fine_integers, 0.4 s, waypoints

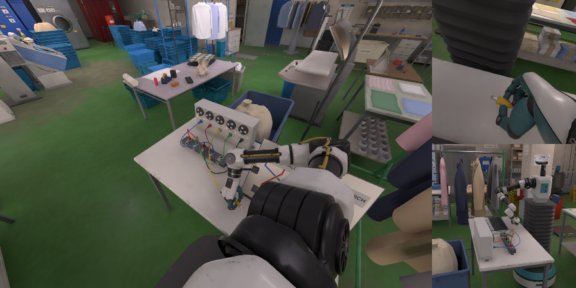R 154 -340 865, -44 -4 -90, 1 100 -5, 1, tips 18 35 106, 19 58 107, 6 44 65, -10 41 59, -22 41 53. Base. Head -49 44. Camera 48 -68 1515, 47 -54 -70, -75 -66 0
15405,-34018,86471,-317,-26888,607,120,1759,3458,10552,1868,5793,10716,645,4362,6520,-1001,4070,5894,-2162,4056,5311,0,0,0,-8486,7631

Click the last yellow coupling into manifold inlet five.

15470,-33912,86709,-354,-26875,610,0,1859,4362,10147,1969,4892,10213,645,4412,6318,-1003,4196,5639,-2164,4175,5079,-1,-3,1,-8493,7632
